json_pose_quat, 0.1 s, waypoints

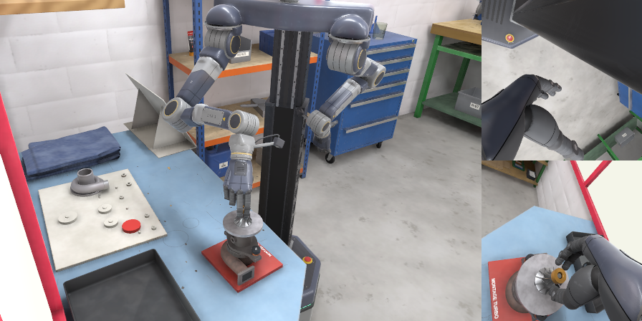R 530 22 202, 0 0 -100, 97 24 0, 34, tips 14 22 124, 24 72 125, 7 71 125, -10 41 63, -22 39 56. L -147 185 149, -91 39 -14, -2 29 96, 96, tips 15 12 123, 21 -106 124, 4 -106 125, -13 -107 122, -28 -104 102. Base. Camera 1377 268 869, -83 -25 -50, -31 95 3
{"right": {"position": [0.530, 0.022, 0.202], "rotation": [0.000, -0.617, -0.787, 0.001], "gripper": 0.034, "thumb": [0.014, 0.022, 0.124], "index": [0.024, 0.072, 0.125], "middle": [0.007, 0.071, 0.125], "ring": [-0.010, 0.041, 0.063], "little": [-0.022, 0.039, 0.056]}, "left": {"position": [-0.147, 0.185, 0.149], "rotation": [0.429, 0.331, -0.678, -0.497], "gripper": 0.096, "thumb": [0.015, 0.012, 0.123], "index": [0.021, -0.106, 0.124], "middle": [0.004, -0.106, 0.125], "ring": [-0.013, -0.107, 0.122], "little": [-0.028, -0.104, 0.102]}, "base": [0.000, 0.000, 0.000]}

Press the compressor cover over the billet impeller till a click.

{"right": {"position": [0.530, 0.021, 0.202], "rotation": [0.000, -0.614, -0.789, 0.001], "gripper": 0.036, "thumb": [0.015, 0.021, 0.124], "index": [0.024, 0.073, 0.125], "middle": [0.006, 0.073, 0.125], "ring": [-0.010, 0.041, 0.066], "little": [-0.021, 0.039, 0.060]}, "left": {"rotation": [0.426, 0.331, -0.680, -0.497]}, "base": [0.001, 0.001, 0.000]}
